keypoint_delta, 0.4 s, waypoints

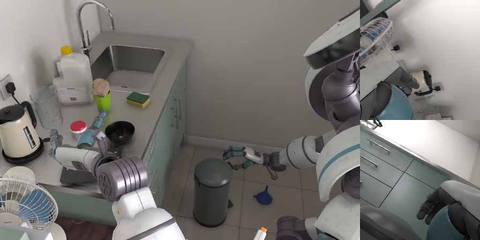R 250 1235 1238, -89 46 5, -45 -89 4, 61, tips 21 17 153, 30 98 154, 6 98 154. L -264 560 692, -13 0 99, 91 -39 12, 119, tips 21 13 152, 30 -130 154, 6 -130 154. Camera 1599, 0 61 79, 100 0 0

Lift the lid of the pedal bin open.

R491461501497498498499498498t500500500i500501500m500501500 L500500500
